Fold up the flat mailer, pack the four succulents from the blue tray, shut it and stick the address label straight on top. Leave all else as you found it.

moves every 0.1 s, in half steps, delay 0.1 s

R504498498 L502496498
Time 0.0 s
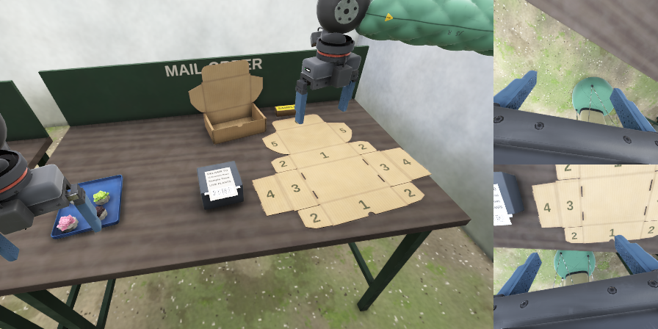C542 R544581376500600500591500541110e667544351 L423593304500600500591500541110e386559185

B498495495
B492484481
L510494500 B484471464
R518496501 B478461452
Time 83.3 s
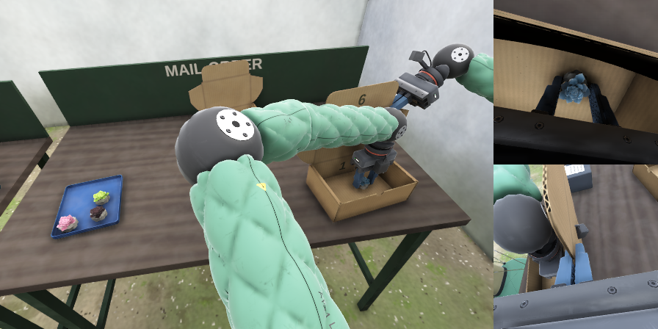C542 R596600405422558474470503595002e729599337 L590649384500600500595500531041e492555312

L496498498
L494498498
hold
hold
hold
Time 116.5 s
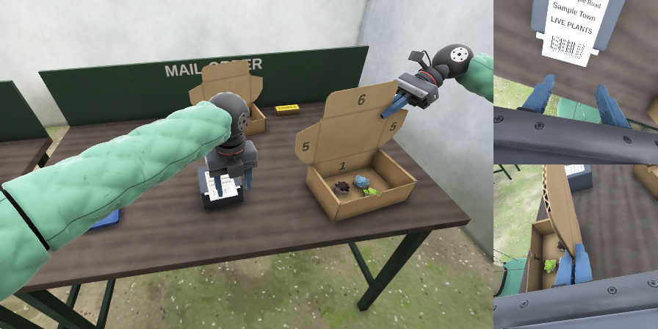C542 R595600405423558474470503595002e729599337 L484622356501600500595499530062e424556244

L368500490e474532461
L368500492e477530465
L372500493e483526475
L368500490e485524477
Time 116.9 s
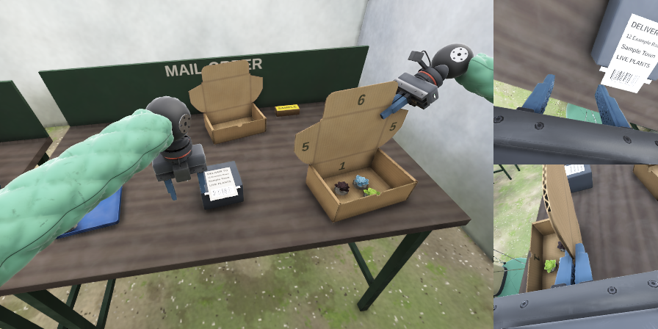C542 R595600405423558474470503595002e729599337 L460623355501600500595499530062e419561235

L370500490e487524481
L370500490e491522488
L372500493e494518496
L372498493e496516502
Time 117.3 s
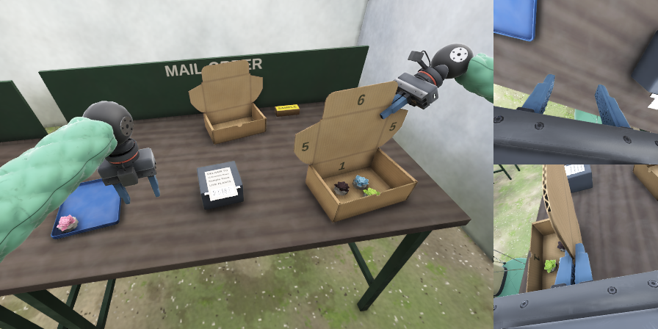C542 R595600405423558474470503595002e729599337 L427624353501600500595499530062e414568226

L370498492e498514508
L374498491e501508514
L370498490e503508522
L370500492e505510530
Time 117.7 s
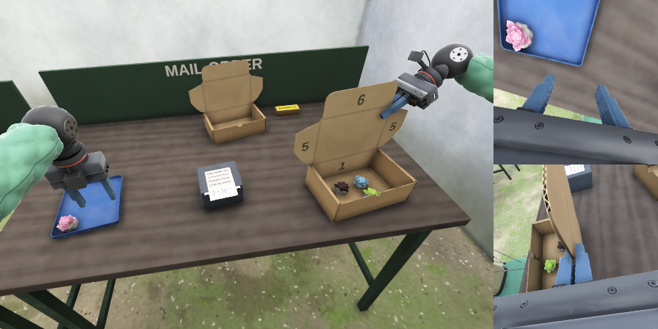C542 R595600405423558474470503595002e729599337 L399625351501600500595499530062e413570224

L378514495e506512538
L388532493e506518542
L432550495e504522536
L474560497e503522528
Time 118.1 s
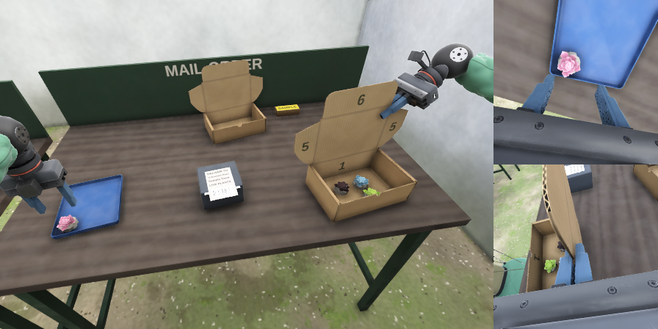C542 R595600405423558474470503595002e729599337 L376632350501600500595499530062e413574228

L500540500
L504512500
L504496500
hold
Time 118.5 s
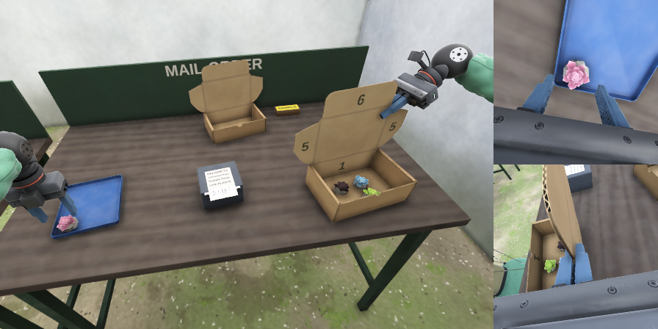C542 R595600405423558474470503595002e729599337 L375638350500600500595500530062e413575228

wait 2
L504496498
L508494498
L506494498
hold
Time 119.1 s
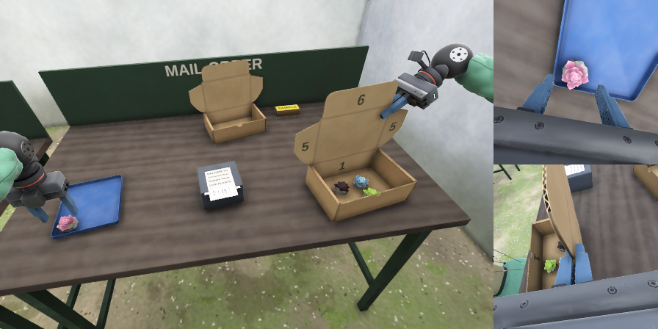C542 R595600405423558474470503595002e729599337 L376638350500600500595500530062e413575228

hold
L502510498500500500497
L502526498500500500496e501522522
L502536498e499534520
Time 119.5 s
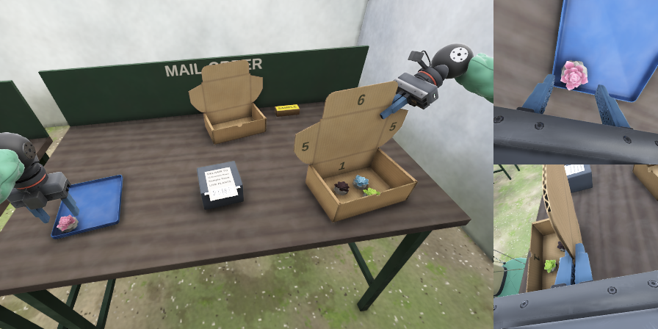C542 R595600405423558474470503595002e729599337 L376641350500600500595500530058e413577228

L502536498500500500497
L502528498
L502514498500500502497
L502506498
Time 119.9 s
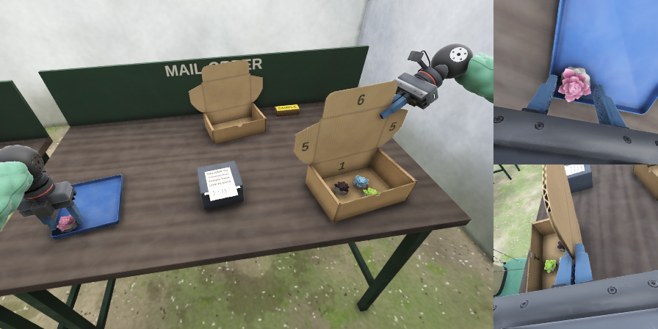C542 R595600405423558474470503595002e729599337 L376647350500600500595500530052e412581228

L502506498500500500497
hold
L502498498500500500497
hold
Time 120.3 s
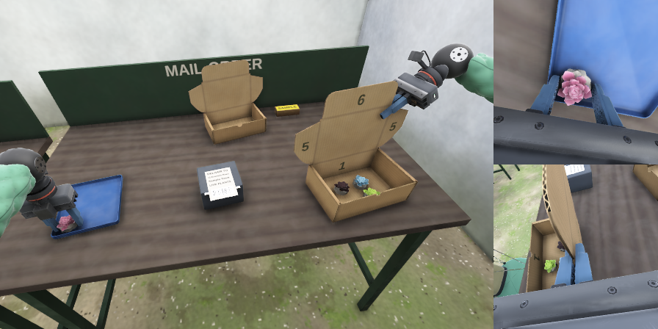C542 R595600405423558474470503595002e729599337 L376649350500600500595500530046e412581228

L502496498502500500497
hold
L502496498500500500500
L502496498500500500497
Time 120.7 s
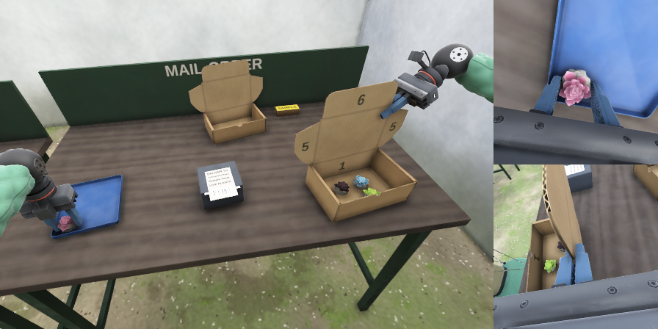C542 R595600405423558474470503595002e729599337 L376649350500600500595500530044e412582228

hold
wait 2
L502496498500500500497
L502494498500500500496
hold
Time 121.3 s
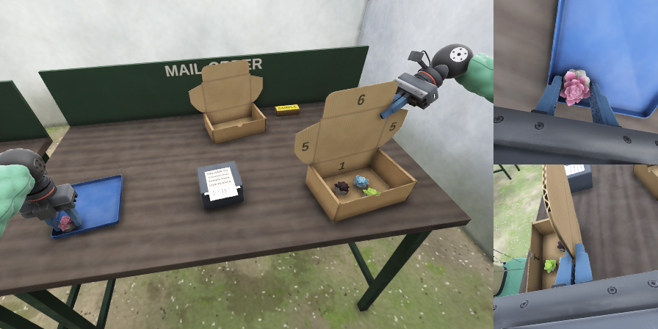C542 R595600405423558474470503595002e729599337 L376649350500600500595500530040e412582228

L502486498
L502458498
L506426498
L528400499e509468514
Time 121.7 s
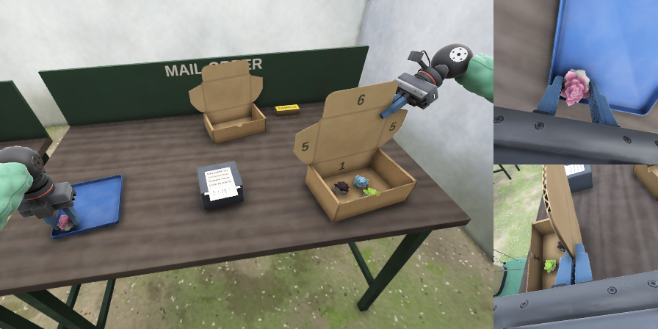C542 R595600405423558474470503595002e729599337 L376644350500600500595500530039e412580228

L556392500e509462512
L594420504e508470504
L624462505e504486506
L634486506498500500500e503494512
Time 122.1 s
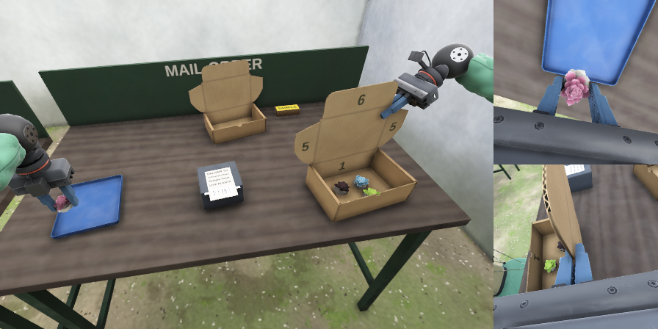C542 R595600405423558474470503595002e730599337 L391626351500600501595500530039e413574225

L638494506e507490518
L644494506e509488522
L644492506e511486530
L642492506e512486537
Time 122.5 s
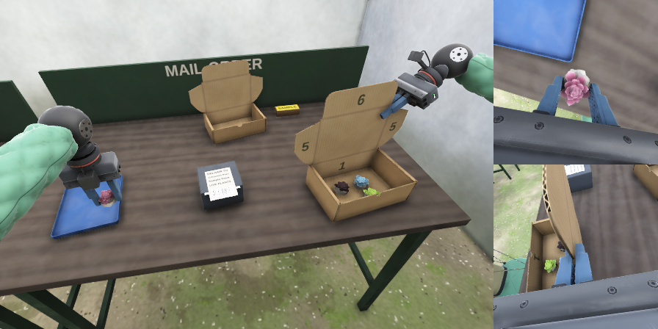C542 R595600405423558474470503595002e729599337 L420625352499600500595501530039e413571226

L642492506e514484541
L642494506e518482549
L640494506e522478555
L640494506e525478561
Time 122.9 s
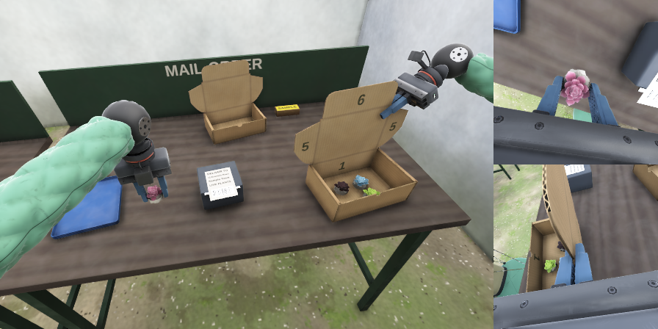C542 R595600405423558474470503595002e729599337 L446624354499600500595501530039e415568230

L642492508e529476567
L642492508e533476571
L638492506e537474574
L642492506e543472578
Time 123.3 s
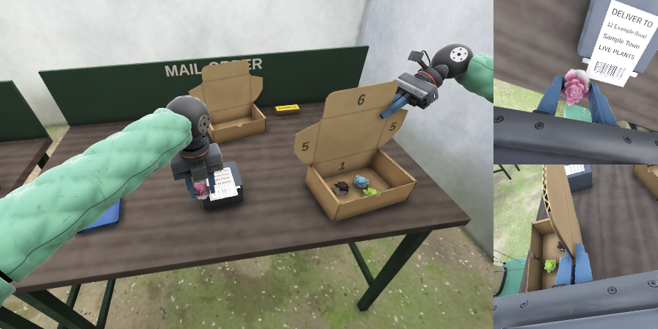C542 R595600405423558474470503595002e729599337 L479623356500600500595501530039e422561244

L642492506e549472582
L642494506e554472584
L640492506e560474587
L638492508e566476589
